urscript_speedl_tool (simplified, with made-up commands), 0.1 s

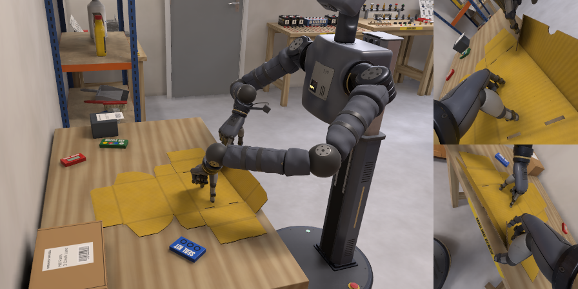R 90 700 1356, 6 100 8, -62 10 -78, 50, tips 15 7 125, 14 99 124, 7 43 73, -9 40 64, -21 39 57. L -5 762 1168, 0 100 -1, 39 -1 -92, 56, tips 15 1 126, 15 -95 127, 6 -45 63, -10 -43 56, -22 -42 51. Base. Camera 778, 2 45 90, 100 -4 0

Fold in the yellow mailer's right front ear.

right: speedl(in_tool([0.037, -0.030, 0.046, 0.00, 0.00, 0.00]), a=5)
right: rq_move(100)
right: set_thumb([0.000, 0.000, 0.000])
right: set_index([0.000, 0.000, 0.000])
right: set_middle([0.000, 0.000, 0.000])
right: set_ring([-0.010, -0.001, 0.015])
right: set_little([-0.003, 0.001, 0.020])
left: speedl(in_tool([0.000, 0.000, 0.000, 0.00, 0.00, 0.00]), a=5)
left: rq_move(147)
left: set_thumb([0.000, 0.000, 0.000])
left: set_index([0.000, 0.000, 0.000])
left: set_middle([0.000, 0.000, 0.000])
left: set_ring([0.000, 0.000, 0.000])
left: set_little([0.000, 0.000, 0.000])
set_base([0.000, 0.000, 0.00])
